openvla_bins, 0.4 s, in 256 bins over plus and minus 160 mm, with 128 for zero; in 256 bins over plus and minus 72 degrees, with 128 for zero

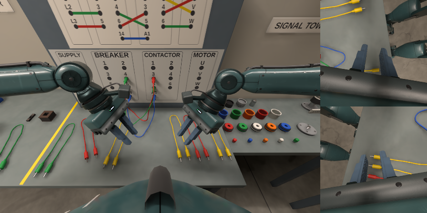R 79 99 418, -44 79 43, -47 -61 63, 26. L -90 88 386, 47 74 48, -36 65 -67, 26. Base. Head 0 44. Camera 491, 0 -72 -69

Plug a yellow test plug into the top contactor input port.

141 154 129 128 85 87 61 147 157 126 128 163 163 61 128 128 128 128 128
